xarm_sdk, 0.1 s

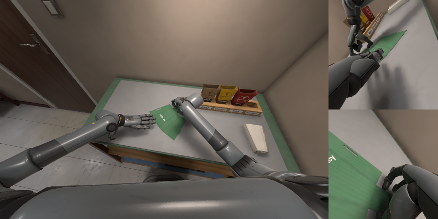R 572 -117 8, 1 0 -100, 92 39 1, 25, tips 17 18 108, 27 75 109, 6 45 65, -13 42 58. L 433 135 12, 6 -14 -99, -34 93 -15, 28, tips 58 -103 74, 33 -143 96, 6 -153 101, -22 -144 97. Base. Camera 123 -3 631, 59 -2 -81, -4 -100 0
right.set_servo_cartesian([572.0, -116.5, 8.3, 179.6, 0.0, 112.8])
right.set_gripper_position(224)
right.move_thumb(17.4, 18.3, 107.7)
right.move_index(26.6, 75.4, 108.6)
right.move_middle(5.6, 44.7, 65.3)
right.move_ring(-13.5, 42.1, 58.4)
left.set_servo_cartesian([433.4, 134.9, 11.8, -171.2, 0.3, -160.1])
left.set_gripper_position(249)
left.move_thumb(57.6, -103.2, 73.8)
left.move_index(33.3, -142.8, 96.5)
left.move_middle(5.6, -152.7, 101.5)
left.move_ring(-21.9, -144.2, 97.2)
base.move(0.0, 0.0, 0.0)

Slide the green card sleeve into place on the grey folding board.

right.set_servo_cartesian([572.1, -116.5, 5.2, 179.5, 0.0, 112.9])
right.set_gripper_position(92)
right.move_thumb(17.3, 21.1, 106.8)
right.move_index(25.7, 72.3, 107.8)
right.move_middle(5.6, 44.8, 65.4)
right.move_ring(-13.3, 41.8, 58.7)
left.set_servo_cartesian([433.5, 135.0, 11.8, -171.2, 0.3, -160.1])
left.move_thumb(57.7, -103.2, 73.8)
left.move_index(33.4, -142.5, 96.6)
left.move_ring(-21.6, -143.3, 97.6)
